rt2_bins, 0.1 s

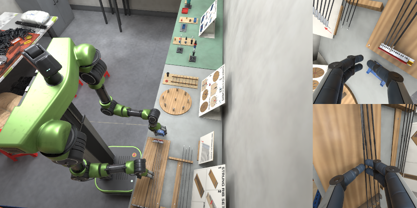R 379 -205 859, 49 -9 -87, 86 -15 50, 0, tips 0 -8 145, 12 9 147, -12 8 146. L 470 107 897, 54 -8 -84, -83 -20 -52, 8, tips 0 13 145, 12 -12 146, -12 -12 146. Base. Camera 474 -470 2178, -4 55 -83, 100 2 -3

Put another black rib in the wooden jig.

0 129 128 126 127 130 128 255 128 128 128 128 128 128 128 128 128 128 128 128 128 128 128 237 128 128 128 128 128 128 128 128 128 128 128 128
